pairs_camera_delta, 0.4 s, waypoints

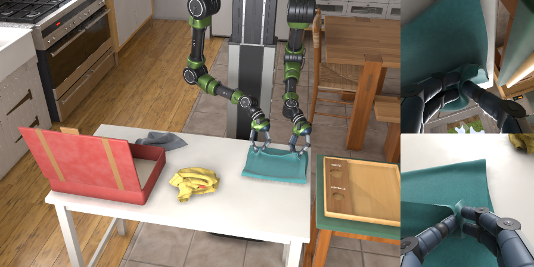R 270 70 2005, -15 95 -26, -97 -9 22, 1, tips 0 -19 144, 12 0 145, -12 0 144. L 458 90 1972, -15 95 -26, 79 -4 -61, 1, tips 0 1 143, 12 -16 146, -12 -16 144. Base. Camera 1232, -1 -83 -56

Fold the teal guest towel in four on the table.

R: position x=+3 y=-6 z=+9 rotation rx=-1.9 ry=-0.2 rz=+0.5 grip=-1 thumb thumb_x=+0 thumb_y=+28 thumb_z=-14 index index_x=+0 index_y=-21 index_z=-12 middle middle_x=+0 middle_y=-19 middle_z=-11 | L: position x=+3 y=-6 z=+10 rotation rx=-1.6 ry=-0.2 rz=+0.4 grip=-1 thumb thumb_x=+0 thumb_y=-25 thumb_z=-18 index index_x=+0 index_y=+24 index_z=-10 middle middle_x=+0 middle_y=+18 middle_z=-7 | base forward=+0 left=+0 turn_left=+0.0
